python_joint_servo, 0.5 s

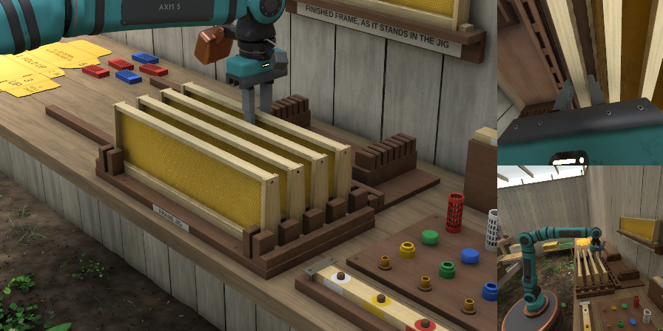R joints 22 11 86 0 83 -95, 717 -261 967, 0 0 -100, -96 28 0, 28. Base. Camera -499 -1037 1550, 76 50 -43, 54 -84 -2
arm.servo_j([0.380, 0.184, 1.509, 0.004, 1.446, -1.663])
arm.gripper.move(0.028)
base.move(0.000, 0.000, 0.000)

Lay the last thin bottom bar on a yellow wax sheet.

arm.servo_j([0.382, 0.174, 1.405, 0.006, 1.561, -1.664])
arm.gripper.move(0.070)
